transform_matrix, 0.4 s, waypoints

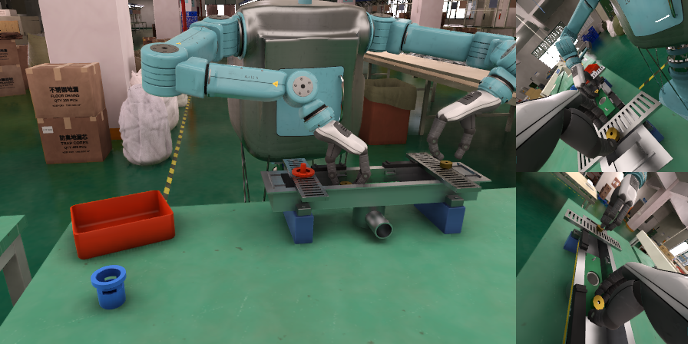R 472 -56 101, 0 0 -100, 66 75 0, 23, tips 15 26 124, 21 65 126, 4 63 126. L 510 164 159, -1 -5 -100, 18 98 -5, 32, tips 15 -23 125, 21 -70 125, 4 -70 125. Base. Camera 1185 -458 438, -90 26 -36, 28 96 -1
right matrix: -0.754 0.657 0.001 0.472 0.657 0.754 0.004 -0.056 0.002 0.003 -1.000 0.101; gripper: 0.023; thumb: 0.015 0.026 0.124; index: 0.021 0.065 0.126; middle: 0.004 0.063 0.126
left matrix: -0.984 0.178 -0.008 0.510 0.178 0.983 -0.048 0.164 -0.001 -0.048 -0.999 0.159; gripper: 0.032; thumb: 0.015 -0.023 0.125; index: 0.021 -0.070 0.125; middle: 0.004 -0.070 0.125
base: 0.000 0.000 0.000

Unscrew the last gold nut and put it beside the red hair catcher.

right matrix: -0.947 0.321 0.000 0.472 0.321 0.947 -0.001 -0.056 0.000 -0.001 -1.000 0.100; gripper: 0.002; thumb: 0.018 0.056 0.114; index: 0.020 0.042 0.118; middle: 0.004 0.053 0.122
left index: 0.021 -0.070 0.126
